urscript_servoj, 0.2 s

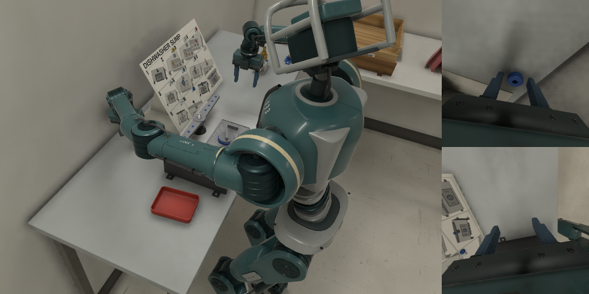R joints 82 75 -80 113 -91 93 -62, 398 -357 131, 0 0 -100, -98 -17 0, 68. L joints 80 6 -96 37 -78 62 -37, 645 41 22, 14 -31 -94, 91 42 0, 50. Torso joints 412. Base. Camera -138 725 913, 36 -62 -69, -84 -55 6
servoj([1.4229, 1.3100, -1.3928, 1.9688, -1.5895, 1.6195, -1.0898]) # right
rq_move(97) # right
servoj([1.3974, 0.1067, -1.6774, 0.6500, -1.3612, 1.0742, -0.6545]) # left
rq_move(139) # left
set_torso([0.412])
set_base([0.000, 0.000, 0.0000])

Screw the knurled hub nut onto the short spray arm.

servoj([1.3972, 0.1067, -1.6768, 0.6484, -1.3609, 1.0748, -0.6563]) # left
rq_move(232) # left
